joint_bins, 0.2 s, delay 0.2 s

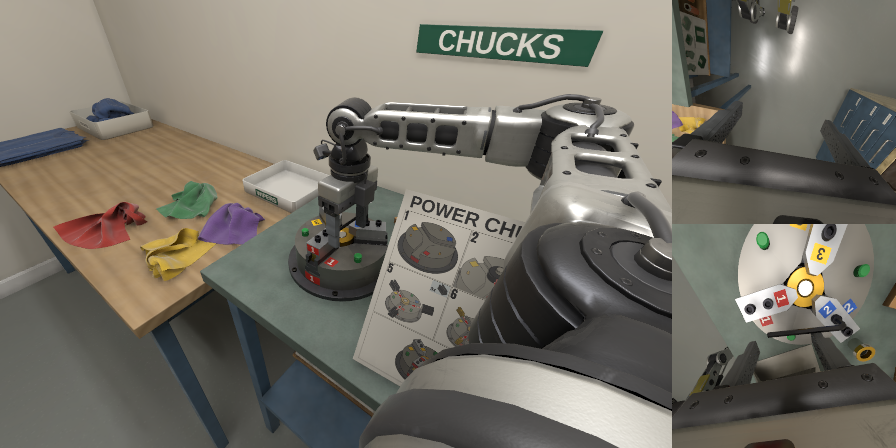R joints 96 88 -98 103 -90 88 18, 365 -463 1003, 0 0 -100, -5 -100 0, 72. L joints 154 38 -118 95 138 -102 50, 357 188 1307, 0 0 -100, 0 100 0, 110. Torso joints 470. Base. Head -53 36. Camera 93 -70 1360, 49 -65 -58, -79 -61 0

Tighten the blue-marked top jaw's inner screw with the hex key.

130 123 123 101 130 125 106 168 128 129 128 130 127 130 129 255 131 128 128 128 128 128
